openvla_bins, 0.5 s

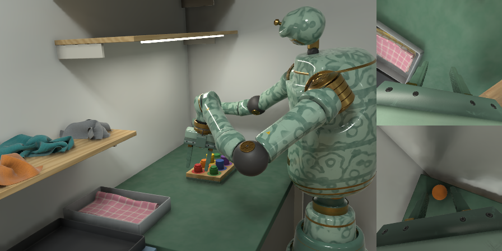R 75 59 2081, -3 72 69, 99 -7 12, 51. L 31 133 1248, -15 95 26, 98 18 -8, 51. Base. Camera 579, -5 -97 -24

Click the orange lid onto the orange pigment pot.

128 129 128 128 128 128 87 128 128 128 128 128 128 117 128 128 128
